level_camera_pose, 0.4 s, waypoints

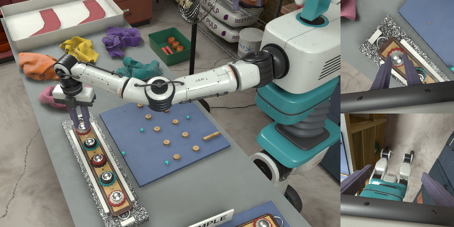R 332 643 1292, 6 95 -31, 84 12 54, 128. L -315 857 800, 0 100 0, 99 0 -15, 29. Base. Camera 923, 0 71 71, 100 0 0
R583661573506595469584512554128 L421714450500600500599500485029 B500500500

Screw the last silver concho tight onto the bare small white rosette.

L421715450500600500551499414000
